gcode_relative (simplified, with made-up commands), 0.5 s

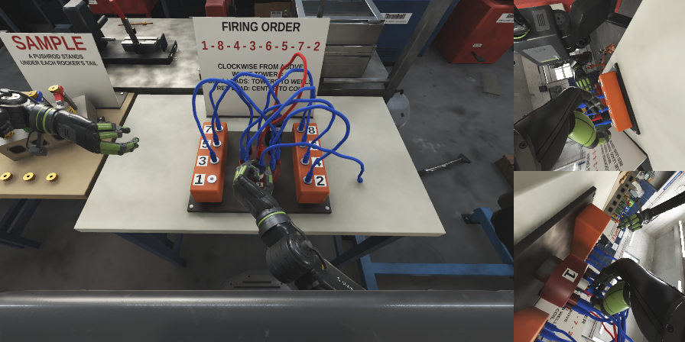R 375 -3 998, 96 -26 -13, 26 97 -2, 13, tips 14 30 124, 24 58 126, 6 57 125, -10 41 66, -21 39 60. L 472 341 1001, 55 -67 -50, 77 64 0, 40, tips 15 -19 125, 24 -74 125, 6 -74 126, -10 -40 66, -22 -40 59. Base. Head 0 57. Camera 91 3 1428, 54 0 -84, 0 -100 0

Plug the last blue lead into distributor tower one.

T1 G91 G1 X0.0 Y0.0 Z0.0 A0.0 B0.0 C0.0 S0.0
T1 M100 (thumb) 1.3 13.2 -3.7
T1 M100 (index) -0.9 -7.7 -2.1
T1 M100 (middle) 0.1 -4.8 -2.8
T1 M100 (ring) 0.0 0.0 -2.6
T1 M100 (little) -0.2 0.0 -2.1
T2 G91 G1 X0.0 Y0.0 Z0.0 A0.0 B0.0 C0.0 S40.2
